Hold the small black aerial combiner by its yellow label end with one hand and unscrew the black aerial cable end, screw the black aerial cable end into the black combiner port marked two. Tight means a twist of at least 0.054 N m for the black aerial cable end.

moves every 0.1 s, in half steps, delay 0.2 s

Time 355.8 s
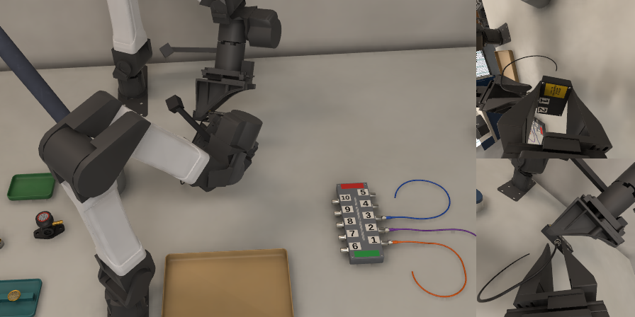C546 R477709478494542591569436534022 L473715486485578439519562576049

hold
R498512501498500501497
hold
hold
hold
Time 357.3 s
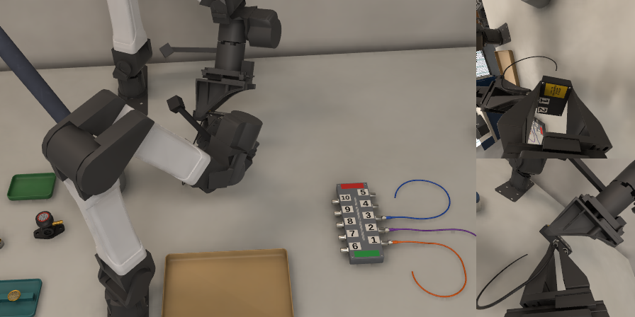C546 R478710478494541591569436533008 L473715486485578439519562576049

hold
R492514497494494496497
R483526488487474477500
R474538477475450452500
R473542466464424424500
R476542458456406404500
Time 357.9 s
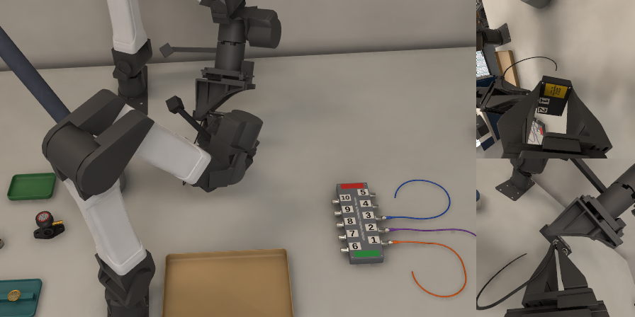C546 R478710478493542591565433536007 L472715487484578440519562576049

R486538453451394388500
R497532453448390377500
R508526456446388368500
R519518460446388364500
R528504466448390359500
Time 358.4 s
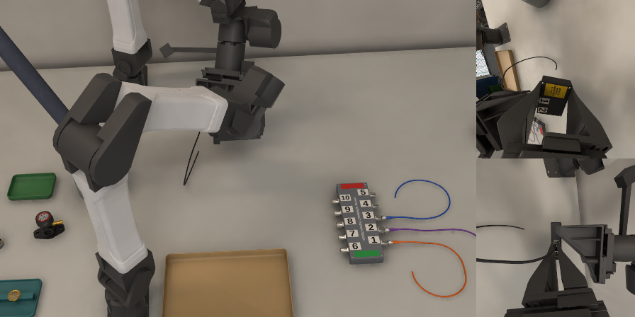C546 R477709478485565575493424565007 L473715486485578440519562576049

R538494473451392355500
R542490482454394353500
R548488493456396353500
R549478501458398352500
R547466511460400351500
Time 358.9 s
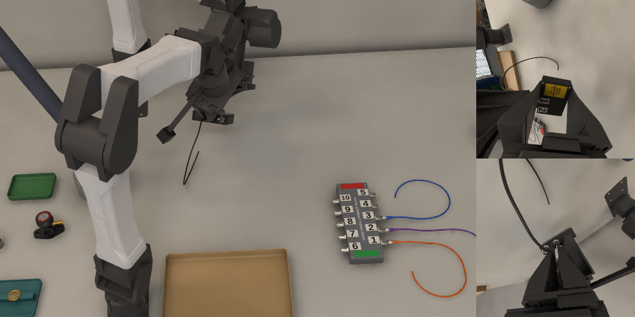C546 R477709477506585552413479544007 L473715486485578439519563575049

R542458518463400349500
R537450527468398349500
R530444534471398347500
R523438538472398349500
R514438538476398352500
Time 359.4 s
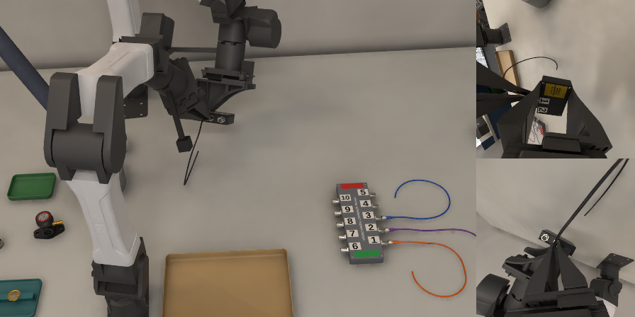C546 R477709477542578547419555481007 L473715486485578439519563576049

R506440535477402360500
R500450529482412380500
R499462521485426403500
R500478509487446431500
R500490500489462454521
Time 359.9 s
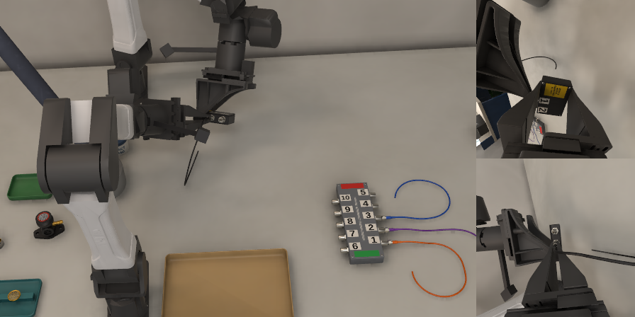C546 R478710477557551564498579439007 L473715487485578440519562576049

R501492497
hold
hold
R497490499505502502500
R497514479503524525500
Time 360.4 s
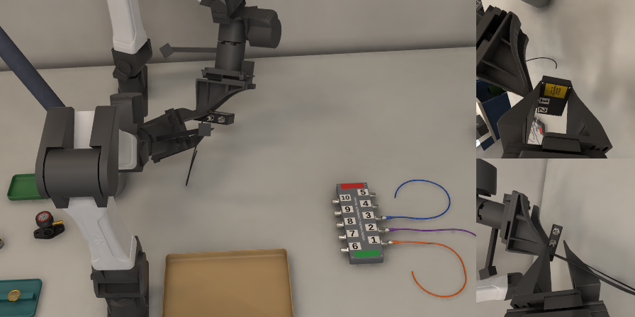C546 R479711477556544570527571435028 L473715487485578440519562576049

R494534461504548554500
R490534452510576586500
R484528452520596610500
R476524454522610625500
R466526461525614635500
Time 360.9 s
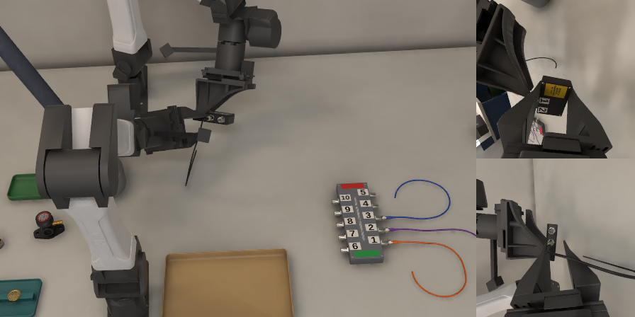C546 R477711476556552564501577437028 L473715487485578440519562576049

R460530468524616642500
R458524472523616646500
R456516481525612650500
R452508492530610650500
R454500502532606651500
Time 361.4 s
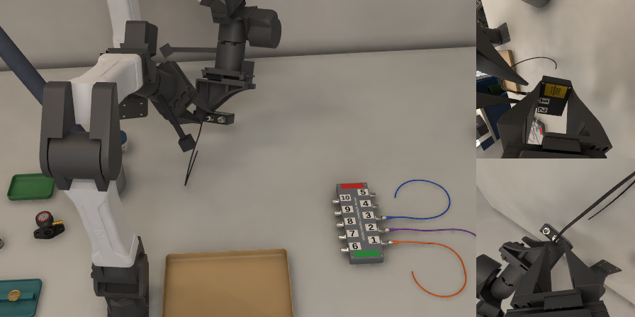C546 R477707477541577549420556480028 L473715487485578440519562576049

R458490514534604650500
R464480522540602649500
R472468529544600647500
R482462531548598646500
R491462533549598645500
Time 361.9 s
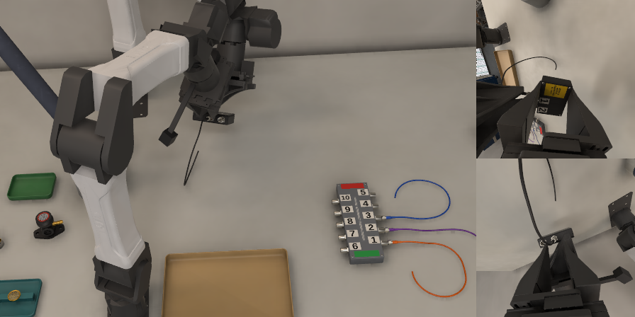C546 R477707477506584553412480543028 L473715487485578440519562576049

R499464529549598645500
R504456527550598642500
R508446525552596637500
R509444523552592628500
R507456519546582611500
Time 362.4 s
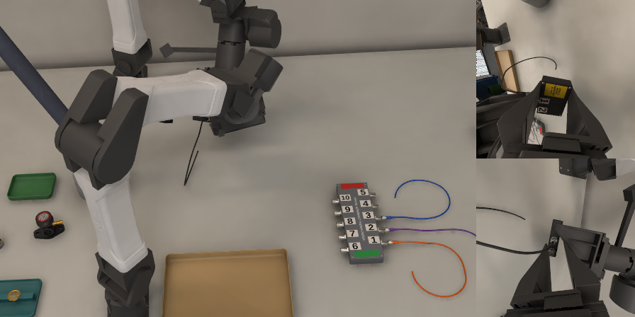C546 R478708478486565575492424565028 L473715487485578440519562576049

R505470515537568591500
R506484513527552567500
R507492510519536544497
R506496508514522524497
R505498506508510512497
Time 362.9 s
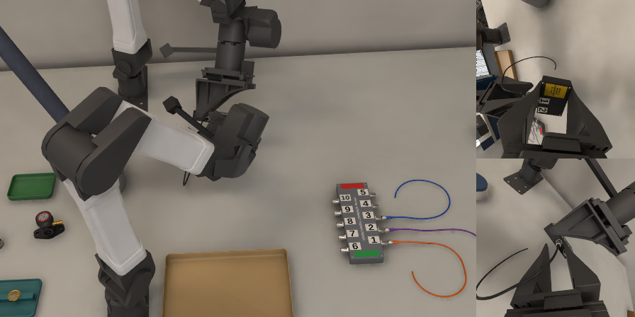C546 R477710478491545589562433541028 L473715487485578440519562576049

R503504507
R502510504
hold
hold
hold
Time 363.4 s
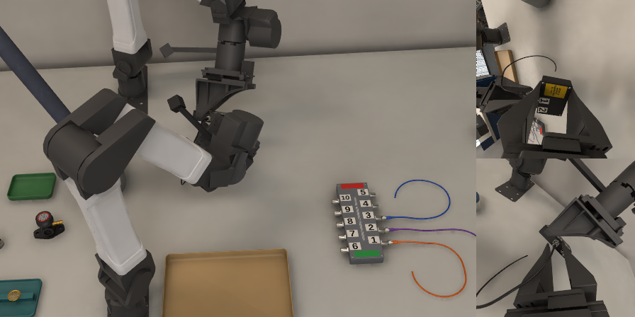C546 R478710479493541591569436534022 L473715487485578440519562576049

R497510499499500503497
hold
R497510499497500504497
hold
R496510500499500503497
hold
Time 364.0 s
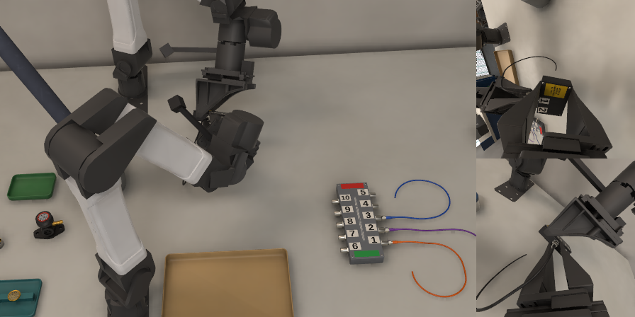C546 R478710479494540591568435533016 L473715487485578440519562576049

R496510500499500503497
hold
R497510499499500503497
hold
hold
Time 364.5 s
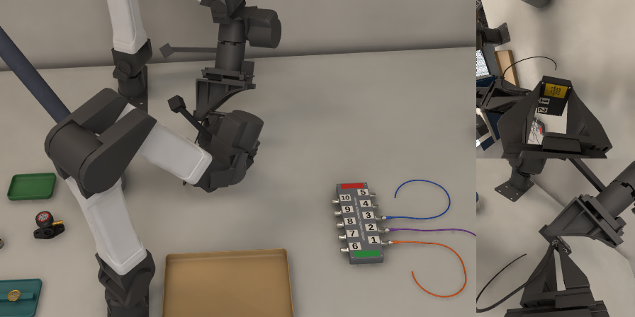C546 R478710479494540591568435534010 L473715487485578440519562576049

R488518494492488488500
R478532486483466468497
R473540475471440440500
R472544465459418415500
R480542459453402396500
R491538453450392382500
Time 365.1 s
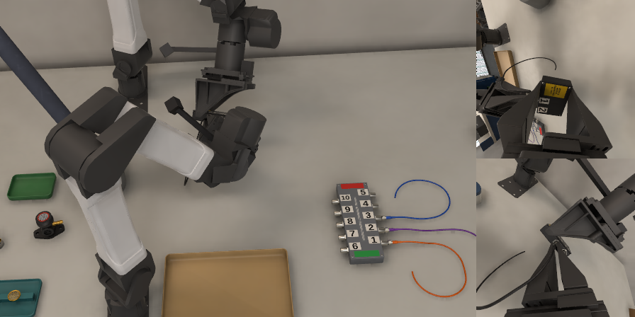C546 R478710479491544589558429540007 L472715487484579440519562576049

R502532453448388372500
R514526456447388366500
R523514460449390360500
R532498469451392355500
R540490477452394352500
